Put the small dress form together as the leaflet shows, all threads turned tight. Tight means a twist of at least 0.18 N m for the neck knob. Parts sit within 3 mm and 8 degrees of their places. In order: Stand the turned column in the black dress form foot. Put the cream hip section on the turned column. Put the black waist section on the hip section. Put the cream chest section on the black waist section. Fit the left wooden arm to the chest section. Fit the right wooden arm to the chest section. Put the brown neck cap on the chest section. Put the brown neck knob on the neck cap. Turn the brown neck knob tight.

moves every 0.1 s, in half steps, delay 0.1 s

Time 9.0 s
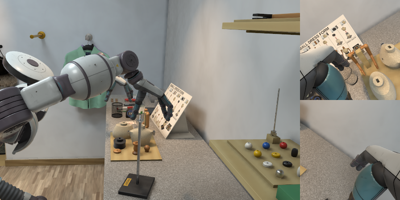C515 R504590527499600501598500520119t521486652i530630654m506630655e397564445 L456608657499600500402500480119t521514652i530370654m506370654e379591749

hold
R500498500
R500496500e496490501 L500502500
R500490500e492480503
R498484500e490474504 Le496492501
R498482500e492472503 Le496492501
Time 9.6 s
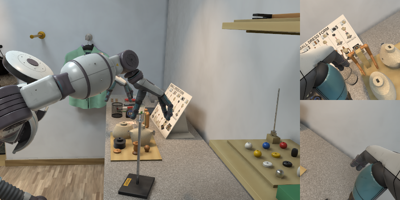C515 R504589527499600501598500520119t521486652i530630654m506630655e396562445 L457608657500600500402500480119t521514652i530370654m506370654e379591749

R500478500e492468503 Le494488503
R500476500e492464503 Le494486503
R500470500e490460504 Le492484503
R500466500e491458505 L500502500e492482503
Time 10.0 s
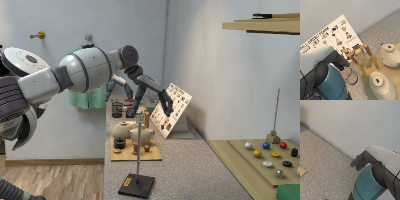C515 R504585527499600501598500520119t521486652i530630654m506630655e395556446 L456608657499600500402500480119t521514652i530370654m506370654e378588749

R500464500e491456505 Le490480504
R500462500e490452504 Le490478504
R500460500e490448504 Le490476504
R498458500e491448505 L500504502e490476504
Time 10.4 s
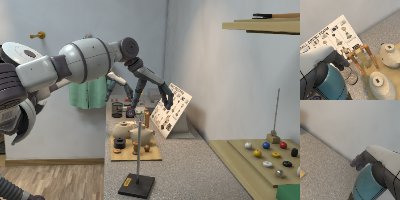C515 R504577527499600501598500520119t521486652i530630654m506630655e393546447 L457608657500600500402500480119t521514652i530370654m506370654e376584750

R500456500e491450505 Le490478504
R500454500e491450505 L500502500e492478503
R500454500e493448505 Le492476501
R500452500e491446505 Le492474501
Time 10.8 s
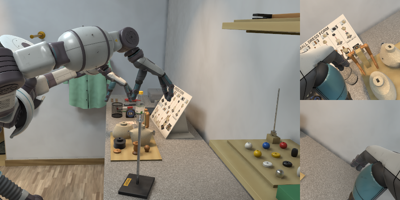C515 R503568527499600501598500520119t521486652i530630654m506630655e391536448 L456609658499600501402500480119t521514652i530370654m506370654e374579750

R500452500e491446505 Le492474501
R500452500500500498500e491446505 Le492474501
R500452500e491446505 Le490472502
R500454500e493448505 Le490472502
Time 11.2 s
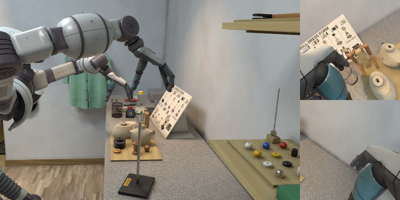C515 R503558527500600501598500520119t521486652i530630654m506630655e390524450 L457609657499600500402499480119t522514652i530370654m506370654e372574750

R500458500e495448505 Le492472501
R500458500e493446505 Le490468500
R500460500e493446505 Le490466500
R500464500e493448505 Le490468500
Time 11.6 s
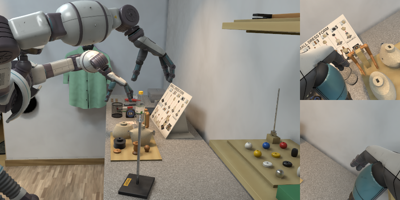C515 R503548527500600501598500520119t521486652i530630654m506630655e388513451 L456609657499600500402499480119t521514652i530370654m506370654e371567751

R500466500e493448505 Le490468498
R500470500e493452505 L500498500e490468498
R500474500e495460505 Le491474497
R500480500e497468505 Le493480497
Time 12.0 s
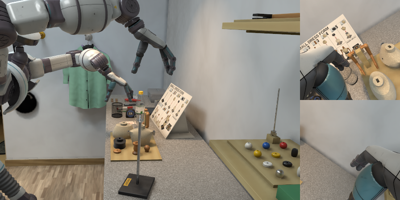C515 R503541527500600501598500520119t521486652i530630654m506630655e387502452 L456608657499600500402499480119t522514652i530370654m506370654e369561750

R502482500e497474505 L500498500e493484497
R502486500500500500500e499478504 Le496486499
R502492500e498484502
L502496500
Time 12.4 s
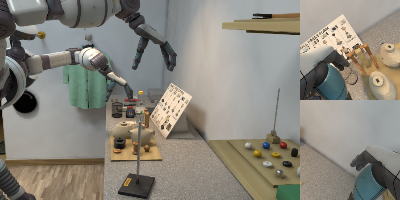C515 R504538527500600501598500520119t521486652i530630654m506630655e386497453 L456609657499600500402499480119t521514652i530370654m506370654e367557750

R500498500500500500500 L500498500
R500500500
hold
hold
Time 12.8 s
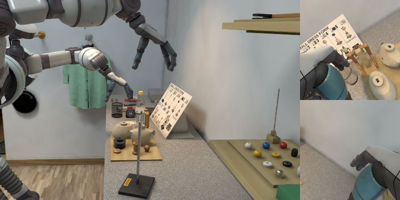C515 R504538527500600500598500520119t521486652i530630654m506630655e386496453 L456609657499600500402499480119t521514652i530370654m506370654e367556750

hold
B500499499
B500496496
B501490489
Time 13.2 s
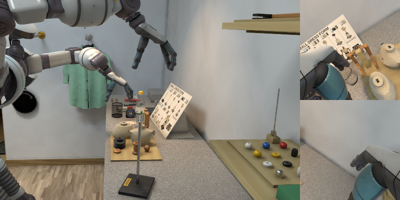C515 R504537527500600500598500520119t521486652i530630654m506630655e386495453 L456608657499600500402500480119t521514652i530370654m506370654e367556749

B501482482
B501476476
B502471471
B502467467
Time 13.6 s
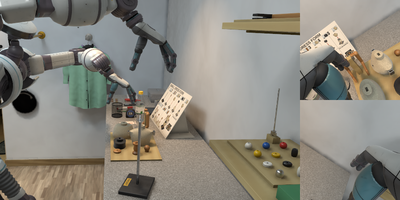C515 R502537510500600500599500515119t521486652i530630654m506630655e381495444 L462609642499600500401499485119t521514652i530370654m506370654e376556741

B502464464
B501464463
B501465464
B501466466
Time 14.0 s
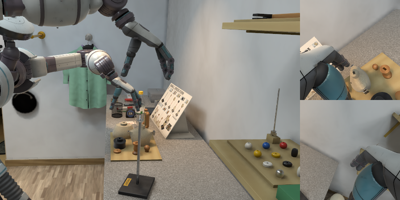C515 R496537475500600501600500504119t521486652i530630654m506630655e370495424 L470608611499600500400499496119t522514652i530370654m506370654e395556719

B502469469
B502474473
L501500504 B501480478
B501486485
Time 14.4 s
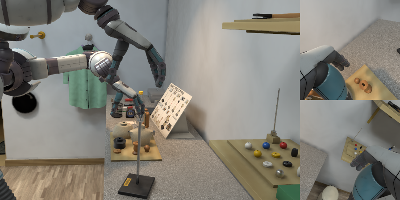C515 R489538447500600501600500496119t521486652i530630654m506630655e358496406 L475608585499600501400499504119t522514652i530370654m506370654e409556699

B500492492
hold
hold
hold
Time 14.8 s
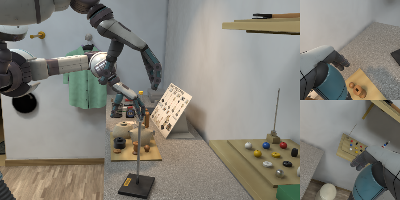C515 R486537441500600501600500494119t521486652i530630654m506630655e353496401 L475608579500600501400500506119t521514652i530370654m506370654e414556692

hold
hold
hold
R499500498
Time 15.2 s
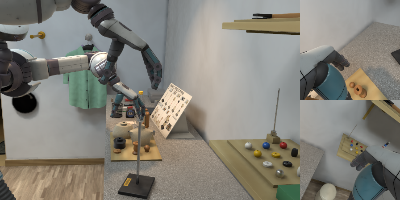C515 R487537442500600501600500494119t521486652i530630654m506630655e353495401 L475608580500600500400500506119t521514652i530370654m506370654e413556692

hold
hold
E503500
E521502
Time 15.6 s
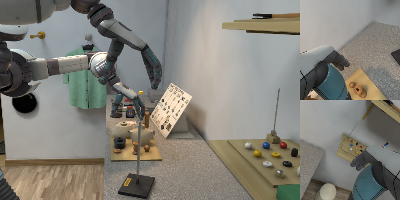C515 R486537442500600501600500494119t521486652i530630654m506630655e353495401 L475608580500600500400500506119t521514652i530370654m506370654e413556692

E551505
E585509
E612512
E623513
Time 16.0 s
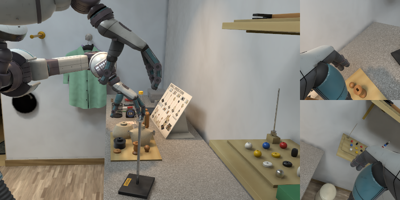C515 R486537442500600501600500494119t521486652i530630654m506630655e353495401 L475608580500600500400500506119t521514652i530370654m506370654e413556692

E615512
E590509
hold
hold
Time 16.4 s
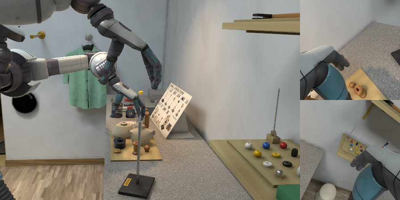C515 R486537442500600501600500494119t521486652i530630654m506630655e353495401 L475608580500600500400500506119t521514652i530370654m506370654e413556692

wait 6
Li501500500
Li502500500m501500500
Li503500500m502500500
Lm503500500
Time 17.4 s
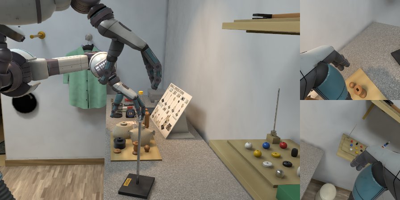C515 R486537442500600501600500494119t521486652i530630654m506630655e353495401 L475608580500600500400500506119t522514652i531371654m506370654e413556692

hold
Li501500500
hold
hold
R497512495504496499500 L502506501503506497500t500498501i500505501m500502500
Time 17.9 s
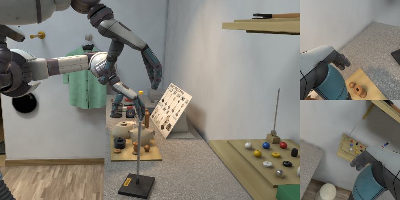C515 R486537442500600501600500494119t521486652i530630654m506630655e353495401 L475608580500600500400500506119t521514652i533371654m509370654e413556692

R495528490508492496500 L506510502508514494500t500495501i500509501m500506500
R492552481515488492500 L508518502511524493500t500491501i500511500m500509500
R489568475522482490500 L510520501514530490500t500489501i500510500m500511500
R488578471525480489500 L510524503514532488500t500488501i500510500m500511500
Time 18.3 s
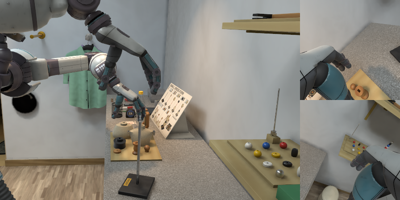C515 R486542440503600506600497499119t521486652i530630654m506630655e351502396 L476610580503600505401502516112t522510653i533380655m509375654e413557693

R488578471525478487500 L511522504516534488500i500510500m500511500
R488580473525478487500 L511524506516534488500i500511500m500511500
R488582473526478490500 L510526507514532488500t500499498i500511500m500511500e486504512
R488582473526480490500 L510526507514532488500t500496499i500511500m500511500
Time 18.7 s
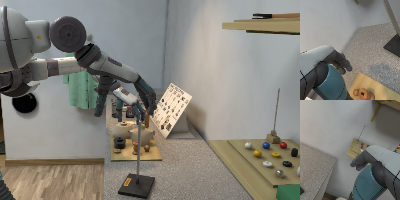C515 R483558435509597524598487513119t521486652i530630654m506630655e345525384 L479615581514598514408507540086t522497654i533392655m509389654e411560694

R488580473525480489500 L512524508514532488500t500492499i500505500m500511500
R488580473525480489500 L511524506514534490500t500490500i500505500m500505500
R489574475525480489500 L510524507514534490500t500489500m500505500
R493558481519484492500 L510524507514532488500t500499500i500501500m500501500
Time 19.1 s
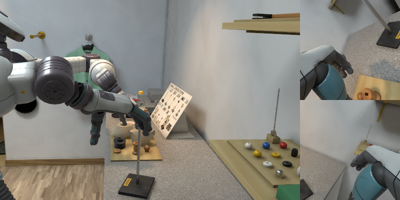C515 R481575431512590542594476524119t521486652i530630654m506630655e340544379 L482620583526595520421509561068t522490653i533402655m509401655e408561697

R496540486513488493500 L510526509514532488500t500492500i500505500m500506499
R497518495 L510526509516532488500t499500500i501500500m500501500e489500509
R498506499 L512526510516532490500t500496500e489498509
L510524507514532490500t500494500i500501500m500501500e489500507
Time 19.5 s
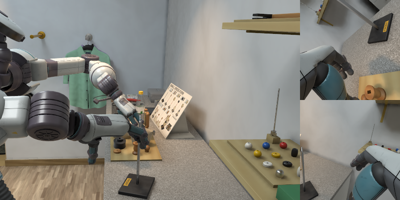C515 R480584428512585552590469529119t521486652i530630654m506630655e338551378 L484625585539589523438507578057t522483653i533406655m509405654e405562699

L510526507514532490500t500497500i500499500m500499500
L508538507511528491500
L509540505509522490500
R502500501502500501500 L505544504506514495500
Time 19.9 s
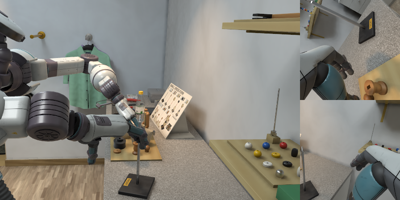C515 R480583428512585552591469529119t521486652i530630654m506630655e338551378 L487631586550584521458502591055t522480653i534404655m509404654e403563700

L501540503503506499500
R500500500 L500524500
hold
hold
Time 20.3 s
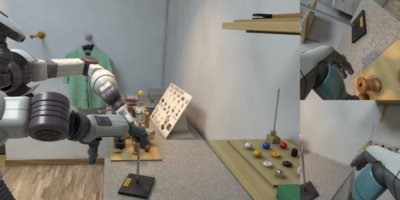C515 R480583428512584552591469529119t521486652i530630654m506630655e339551378 L488639587553582521464500593056t522480653i534404655m509404654e403566700

hold
L500512500
L500524500
L500542500e506512495
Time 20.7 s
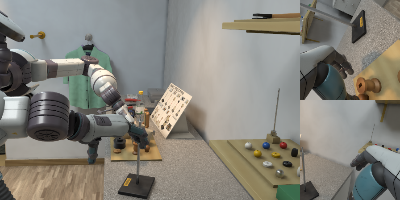C515 R480583428512584552591469529119t521486652i530630654m506630655e339551378 L488639586553582521463500593056t522480653i534404655m509404654e403567700

L499550502
L497550501
L498542499
L500530500
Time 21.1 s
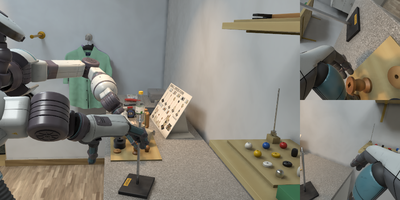C515 R480583428512584552591469529119t521486652i530630654m506630655e339551378 L488648587553582521463500593056t522480653i534404655m509404654e404570699

L500522500
L500512500
hold
hold
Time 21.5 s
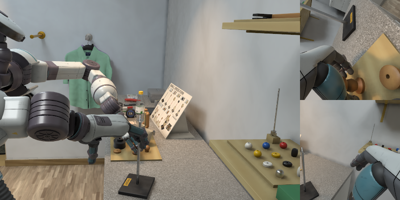C515 R480583428512584552591469529119t521486652i530630654m506630655e339551378 L487653586553582520463500593056t522480653i534404655m509404654e405573699

Lt500498500i500502500m500501500
Lt500495500i500505500m500505500
Li500505500
Lt500495500i500505500m500505500
Lt500496500i500505500m500505500
Lt500496500i500505500
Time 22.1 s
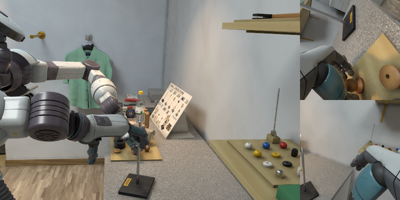C515 R480583428512584552591469529119t521486652i530630654m506630655e339551378 L488653586553582520463500593046t522476653i534409655m509409654e405573699

Lt499496500i500505500m500505500
Lt499496500i500505500m500504500
Lt500495500i500505500m500504500
Lt500495500i500505500m500504500
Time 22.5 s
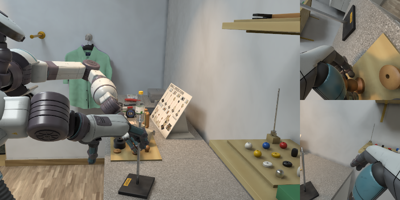C515 R480583428512584552591469529119t521486652i530630654m506630655e339551378 L488653586553582520463500593036t521471653i534415655m509414654e405573699

Lt500495500i500505500m500504500
Lt500495500i500506500m500504500
Lt500500499i500501500m500504500
Lm500505500
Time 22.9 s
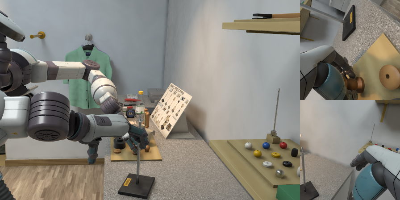C515 R480583428512584552591469529119t521486652i530630654m506630655e339551378 L488653586553582520463500593028t521467654i534420655m509419654e405573699

Lt501495499i499504499m500501500
Lt501488498i499507498m500502499
Lt501484497i499508498m500503498
hold
